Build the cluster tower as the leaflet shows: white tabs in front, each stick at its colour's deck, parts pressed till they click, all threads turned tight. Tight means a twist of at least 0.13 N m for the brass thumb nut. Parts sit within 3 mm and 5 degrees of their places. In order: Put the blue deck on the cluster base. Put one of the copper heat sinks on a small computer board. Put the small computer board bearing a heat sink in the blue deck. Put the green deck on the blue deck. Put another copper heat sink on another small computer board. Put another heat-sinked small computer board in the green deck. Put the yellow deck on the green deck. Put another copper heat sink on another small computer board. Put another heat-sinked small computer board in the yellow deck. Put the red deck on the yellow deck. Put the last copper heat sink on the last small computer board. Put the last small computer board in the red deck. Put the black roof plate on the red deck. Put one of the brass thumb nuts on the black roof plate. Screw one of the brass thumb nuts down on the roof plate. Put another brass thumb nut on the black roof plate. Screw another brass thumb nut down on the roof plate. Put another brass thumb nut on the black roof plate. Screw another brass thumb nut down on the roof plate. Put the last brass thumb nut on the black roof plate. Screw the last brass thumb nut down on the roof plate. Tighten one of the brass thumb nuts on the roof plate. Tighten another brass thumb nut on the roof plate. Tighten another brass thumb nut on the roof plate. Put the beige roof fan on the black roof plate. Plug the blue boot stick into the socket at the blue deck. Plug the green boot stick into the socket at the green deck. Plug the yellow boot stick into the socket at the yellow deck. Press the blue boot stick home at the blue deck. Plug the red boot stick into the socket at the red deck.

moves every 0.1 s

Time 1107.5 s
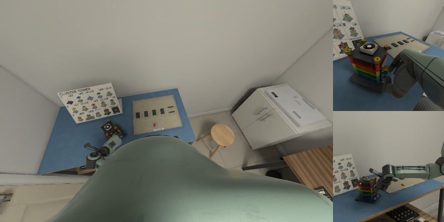C558 R397719317466588532569500573009t522537628i524576630m508553589r487548579e481666250

hold
R504500496
R509500491
R509500493
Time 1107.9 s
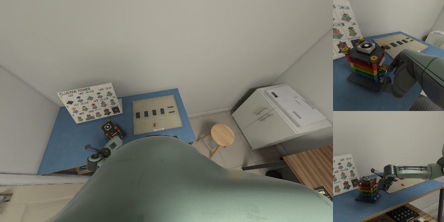C558 R400719314465588532568500573009t522537628i524576631m508553589r487548579e484667248

R504500497
hold
hold
hold
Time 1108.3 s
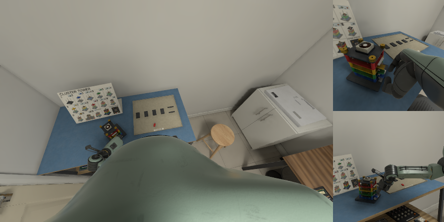C558 R400719314465588532568500573009t522537628i524576631m508553589r487548579e485667248

hold
hold
R502509497
R503519495
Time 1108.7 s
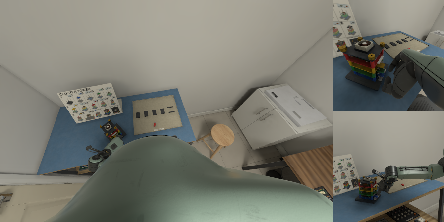C558 R400722313465588532568500573009t522537628i524576631m508553589r487548579e485667248

R502526497
R500528500
R498524502
R496517504
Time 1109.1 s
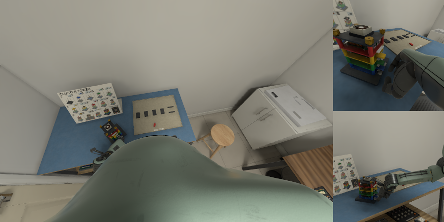C558 R400733313465588532568500573009t522537628i524576631m508553589r487548579e483667248

R497508503
hold
hold
hold
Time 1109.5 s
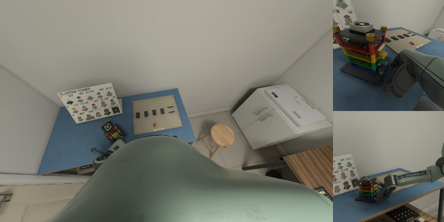C558 R400734314465588532568500573009t522537628i524576631m508553589r487548579e482666249

hold
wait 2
R497500503
R494501506
R494500506
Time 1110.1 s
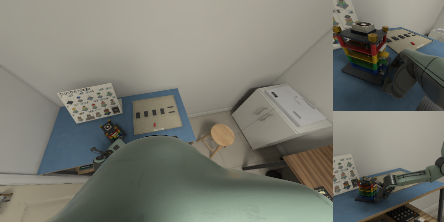C558 R398734315465588532568500573009t522537628i524576631m508553589r487548579e480666249

R495499505
R496499504
R496499503
R495499503
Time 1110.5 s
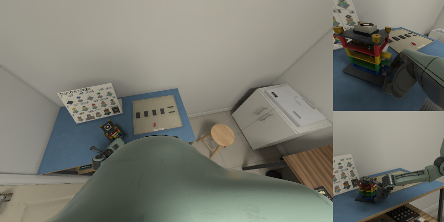C558 R397734317466588532569500573008t522537628i524576630m508553589r487548579e478666250

hold
hold
R502499497
R508499492i500501501
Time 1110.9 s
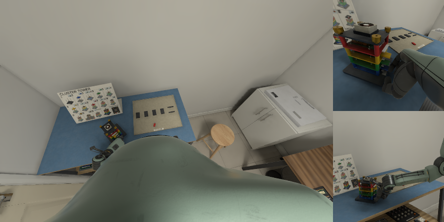C558 R397734316465588532569500573009t522537628i524576631m508553589r487548579e479666250

R508500493
R503499497500500500500
hold
hold
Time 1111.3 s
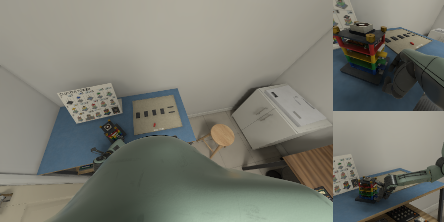C558 R399734314465588532569500573009t522537628i524577631m508553589r487548579e482666249

hold
hold
hold
R498501503
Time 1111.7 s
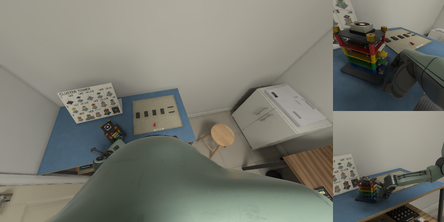C558 R399734314466588532569500573009t522537628i524577631m508553589r487548579e482666249

R495502506
R494501506
R495499504
R497499503
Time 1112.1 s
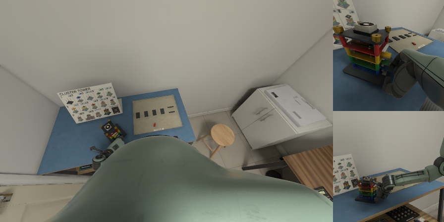C558 R397734316466588532569500573009t522537628i524577631m508553589r487548579e479666250

R498498502
R497498503
R496499503i500499499
R496499503
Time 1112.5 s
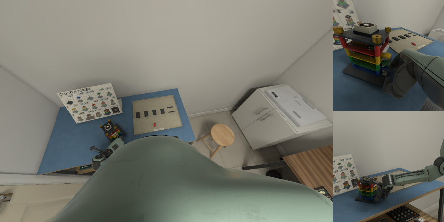C558 R397734317466588532569500572008t522537628i524576630m508553589r487548579e478666250

hold
hold
Ri500500501
R499499500
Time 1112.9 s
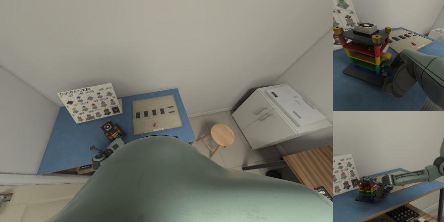C558 R397734317466588532569500572008t522537628i524576630m508553589r487548579e478666250

R504499495
R508500491
R507501493
hold
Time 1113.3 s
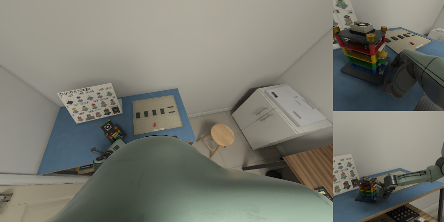C558 R399734314465588532569500573008t522537628i524576631m508553589r487548579e482666249

R501500500
hold
hold
hold
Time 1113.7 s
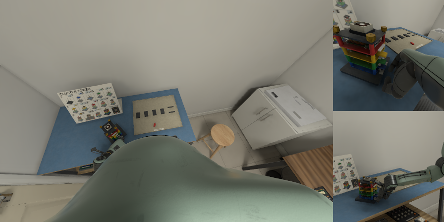C558 R400734314466588532569500573008t522537628i524576631m508553589r487548579e482666249

hold
R511495498500502500500i500499500
R522490498500505500500t501502499i501497499m500500499r500500499
R534488508500511500500t501500500i500499500m500500501r500500501
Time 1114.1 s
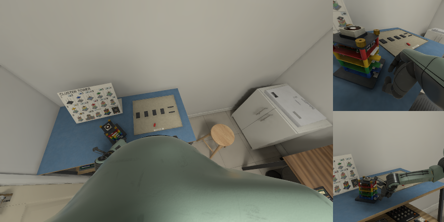C558 R406731314467588534572500569007t522538628i524574630m508553589r487548579e486667248

R541489521499516499500m500500501r500500501
R544492527499518499500t500500501
R545495529500518499500
R545497529500518499500
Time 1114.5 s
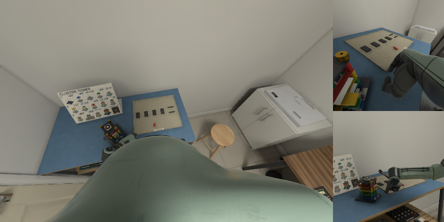C558 R426728326478589540588501548007t523538629i524575631m508553590r487548580e490667248

R545498529500519499500
R546499529500519499500
R546500529500519499500
R545501530500519498500
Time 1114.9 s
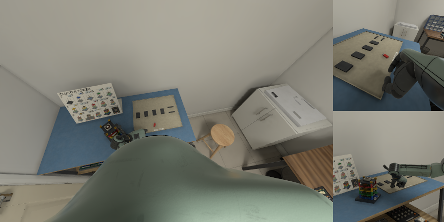C558 R447728338490590543598501522007t523538629i524575631m508553590r487548580e490667250

R545502530500519498500
R545504529500518499500
R544505528500518499500
R537506524500516498500
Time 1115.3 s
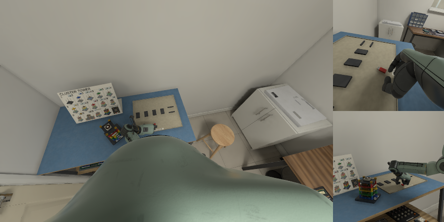C558 R464729349501590543600500498007t523538629i524575631m508553590r487548580e488667256

R528506519500512498500
R515504511500507499500
hold
R501500500
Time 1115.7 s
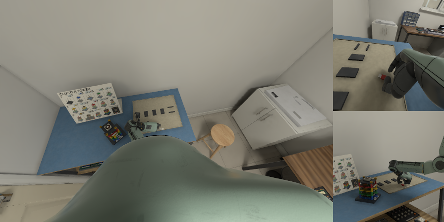C558 R472731354507590543599499487007t523538629i524575631m508553590r487548580e486666261

hold
R500500500
hold
hold
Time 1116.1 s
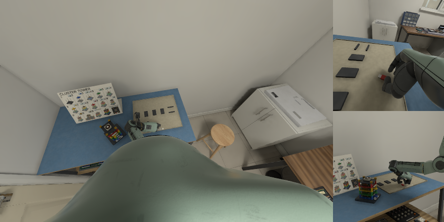C558 R472731354507590543599499487007t523538629i524575631m508553590r487548580e486666261

R500507500
R500514500501501500500
R501514501
R500510501
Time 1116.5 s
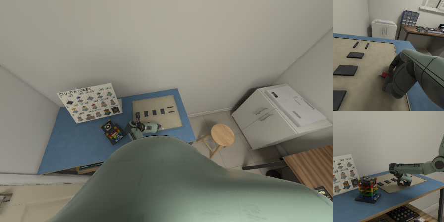C558 R472736355507590544599499486007t523538629i524575631m508553590r487548580e485665262

R500509500
R500509499
hold
R501503499
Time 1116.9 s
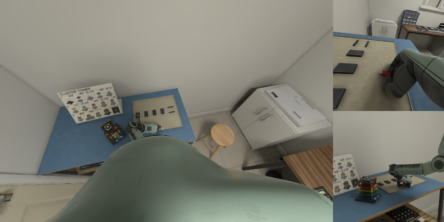C558 R472738355507590544599499486006t523538628i524575631m508553590r487548580e484665263

Rt499500500i500498500
Rt499504500i501495500
hold
Rt499500501i500498500
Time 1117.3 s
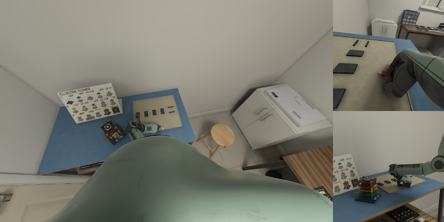C558 R472738355507590544599499486004t523539628i524572631m508553590r487548580e485665263

Rt499502499i500497498m500500498r500500499
Rt500507497i501493496m500499496r500500496
Rt500511495i502490494
Ri502491495m500500496r500500496
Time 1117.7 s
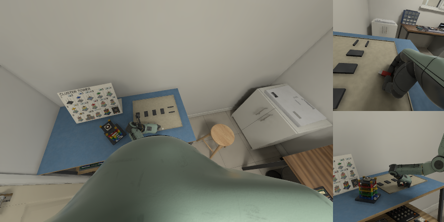C558 R472738355507590544599499486003t523540628i524571630m508552586r487549576e485665263

Rt500511496i502490495m500500496r500500497
Rm500500496r500500497
Rm500500496r500500497
Rm500500496r500501497
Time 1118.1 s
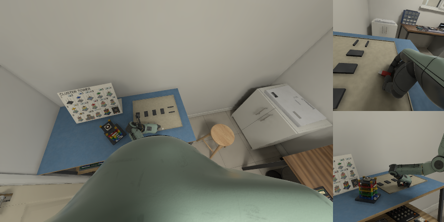C558 R472738355507590544599499486003t523540628i524571630m508552581r487549573e485665263

R500496500
R499488500m500500497r500501497
R495479498500498499500t501509497i501491496m500501497r500501497
R489474493500496499500t501505498i501494497r500501497
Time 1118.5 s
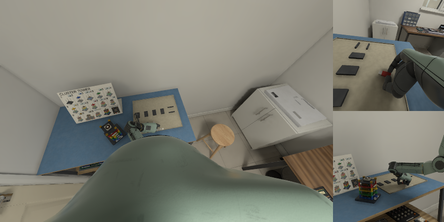C558 R471732354507590543599498488003t522541628i524571631m508553577r487550569e485666261

R476477485500490500500m500501498r500501498
R462482478501485500500t501506498m500501499r500501499
R456486474501483500500t501507497i501492496
R454487473500482500500t501508497i501491496
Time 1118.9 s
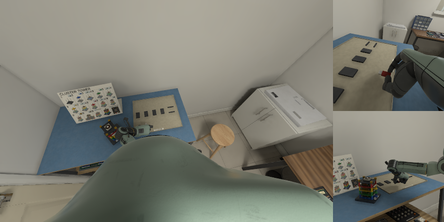C558 R454724344497589545600498510003t523540628i524571631m508554575r487551567e488667255

R454487473500481501500t501510496i502490495
R454487473500482501500t501511495i502489494
R454487474500482501500
R454487474500481501500
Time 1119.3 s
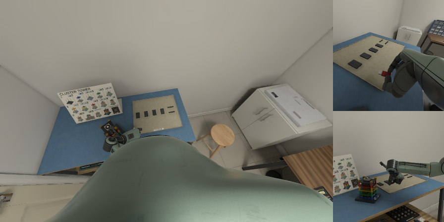C558 R433718333485589543593498536003t523540628i524571631m508554575r487551567e489667250

R454486474500481501500
R454486474500482501500
R454487474500482501500
R456488476500482500500
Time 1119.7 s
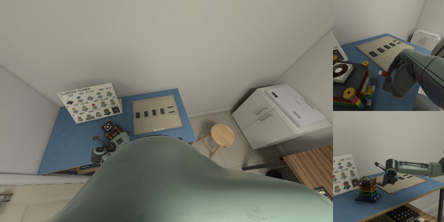C558 R413712321474589538580498560003t523540628i524571631m508554575r487551567e487667249

R462491485499486500500
R471496494499491501500
R484499499500495501500
R495499500t501509496i502491495
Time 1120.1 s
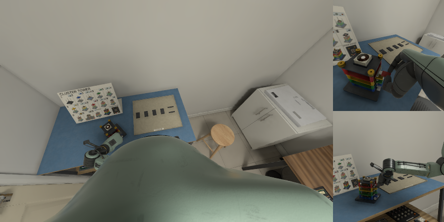C558 R403710318470589534573498569003t523540628i524571631m508554575r487551567e483666249

Rt501508497i501492496
Rt501504498i501495497
R500500500
hold
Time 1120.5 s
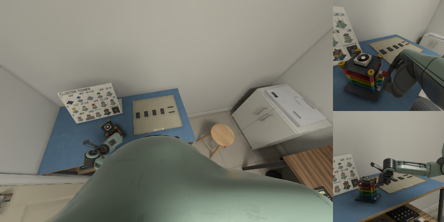C558 R403710318470589534573498569004t523540628i524571630m508554575r487551567e482667249

Ri501495498
hold
hold
R497500503499499501500
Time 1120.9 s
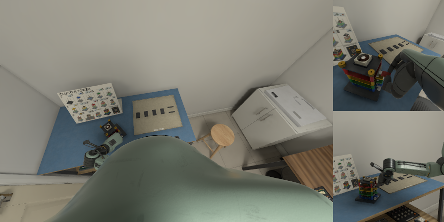C558 R402710318469589534572499569004t523540628i524571631m508554575r487551567e482667249

R493500507499497501500
R493500507
R495500505
R496500504
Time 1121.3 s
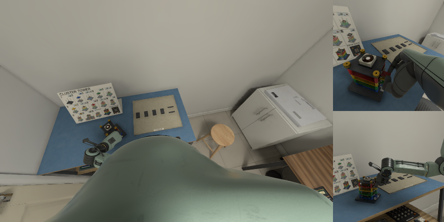C558 R400710321468589532571500571004t523540628i524571631m508554575r487551567e481666250

R497499503
hold
Rt501506498i501494497
Rt501507497i501493496
Rt501508497i501492496
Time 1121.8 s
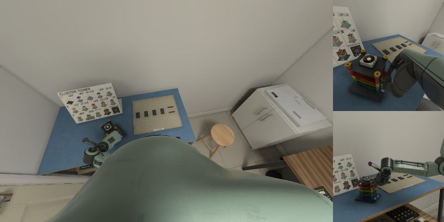C558 R399710321468589533571500571003t523540628i524571631m508554575r487551567e480666251

Rt502509496i502491495
Rt502510496i502490495
Rt501511495i502489494
hold
R499501501
R498501502
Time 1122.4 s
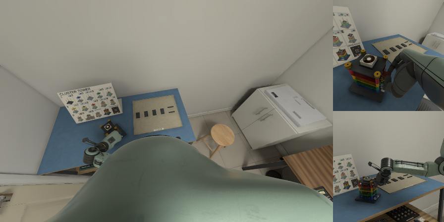C558 R399710321468589533571500571003t522540628i524571631m508554575r487551567e480666251

R497500502t502509497i502491496
Rt501503499i501497499
Rt500499500i500501500
hold
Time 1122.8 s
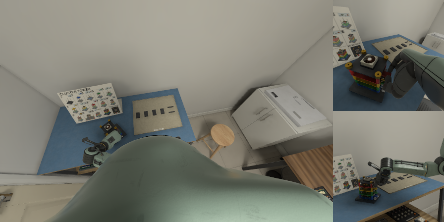C558 R399710322468589533571500571005t522540628i524573631m508554575r487551567e479666251

Rt500498500
Ri500501500
R500500500t501497500i500502500
Ri499503500
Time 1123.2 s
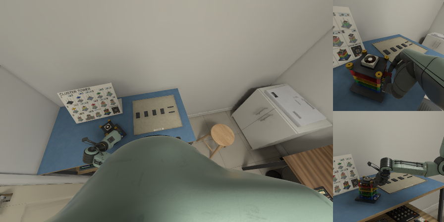C558 R398710322468589533571500571007t522538628i524574631m508554575r487551567e479666251

Rt500499500m500500501r500500501
Rm500499506r500498506
R501500499t499500501m500498509r500499506
R506501492m500498509r500499506
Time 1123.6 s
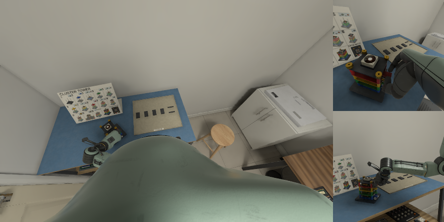C558 R399710322468589533571500571009t522537628i523576631m508552581r487550572e479666251

R509501486m500500507r500499506
R503503483500498501500m500501505r500498505
R495504485500497502500r500499504
R492503493
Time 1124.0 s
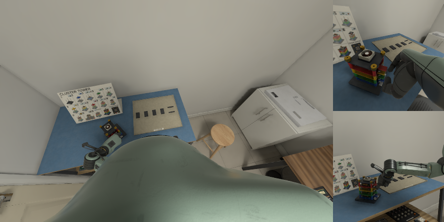C558 R399712315466588532569501572009t522536629i523576631m508553589r487548579e483667249

R493501501
R495499504
R496499504
R495499504
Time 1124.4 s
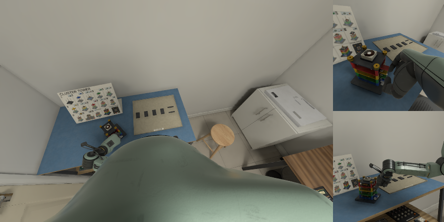C558 R397711316466588532569501572009t522536629i523576631m508553589r487548580e481666250

R494499505
hold
hold
R497500503
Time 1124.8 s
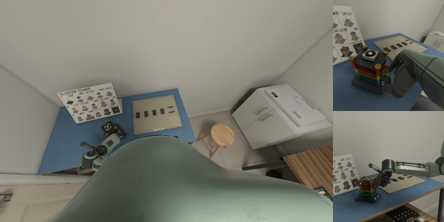C558 R397711317466588532569501572009t522536629i523576630m508553589r487548580e480666250

hold
R498500502
R503499497
R508499492
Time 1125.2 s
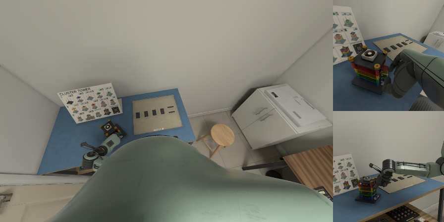C558 R398711315465588532569501572009t522536629i523576631m508553589r487548580e482666249

R508500493
R504500497
hold
hold
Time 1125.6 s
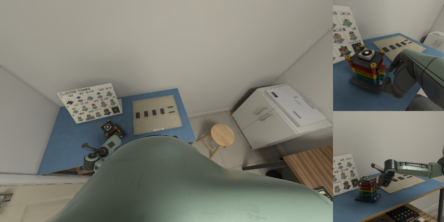C558 R399711314465588532569501572009t522536629i523576631m508553589r487548580e483667249

hold
hold
hold
hold
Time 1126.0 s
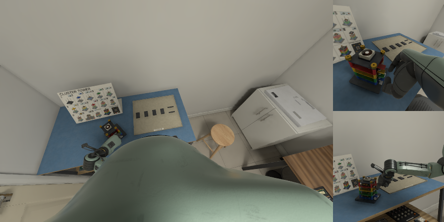C558 R399711314466588532569501572009t522536629i523576631m508553589r487548580e484667248

hold
R505494495
R511487489t500498500i500502500
R516481485t500495500i499505499
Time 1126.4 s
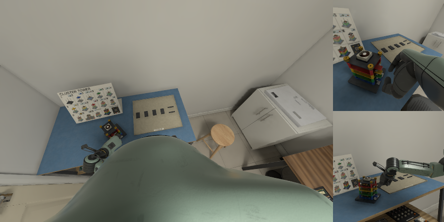C558 R403707311466588532569501573011t522535629i523577631m508553589r487548580e487667247

R517478484t500491502i499508500
R517476484t500490501i499510500
R516476485t499490502i498510503
R514480488t496489508i498508507
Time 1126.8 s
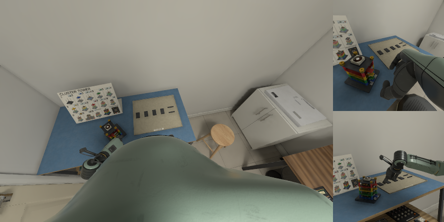C558 R410697304465588532569501573029t521523631i521590633m508553589r487548580e493668246

R511484491t498492508i498508508
R506491494
Rt498499502
Ri500500501
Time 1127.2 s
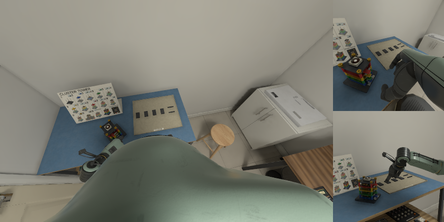C558 R412694302465588532569501573039t518517639i520596639m508553589r487548580e495668245

Rt500500501
Rt502500500
hold
hold
hold
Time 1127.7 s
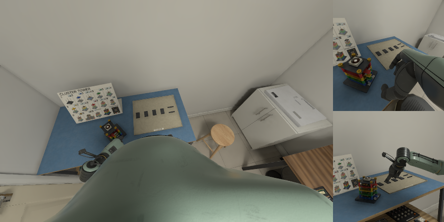C558 R412694302466588532569501572038t520517639i520596640m508553589r487548580e495668245

hold
hold
hold
hold
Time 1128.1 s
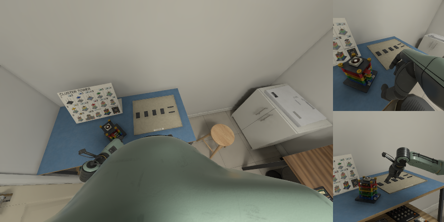C558 R412694302466588532569501572038t520517639i520596640m508553589r487548580e495668245

hold
hold
